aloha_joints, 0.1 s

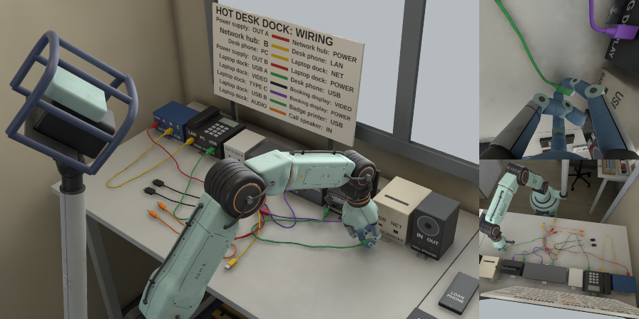R joints 16 22 78 3 59 11, 574 -162 34, 12 -6 -99, 88 -46 14, 23, tips 0 29 102, 14 5 148, -13 6 148. Torso joints 41. Base. Camera -501 -759 1179, 59 56 -58, 65 -76 -7
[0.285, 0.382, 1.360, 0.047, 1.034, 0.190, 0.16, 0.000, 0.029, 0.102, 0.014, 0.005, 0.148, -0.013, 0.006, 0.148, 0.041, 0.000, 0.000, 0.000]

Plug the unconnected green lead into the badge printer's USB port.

[0.288, 0.375, 1.365, 0.058, 1.022, 0.094, 0.05, 0.000, 0.029, 0.103, -0.008, 0.004, 0.137, 0.009, 0.004, 0.137, 0.041, 0.000, 0.000, 0.000]
